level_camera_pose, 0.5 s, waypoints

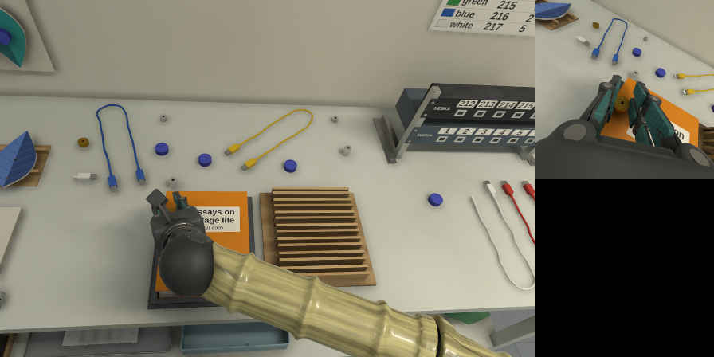R -122 630 384, -30 60 74, 93 0 38, 24. Camera 1522, 9 80 60, 99 -11 0
R469657346470560574593500538024

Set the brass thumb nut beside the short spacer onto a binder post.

R469659346470560574593500538000
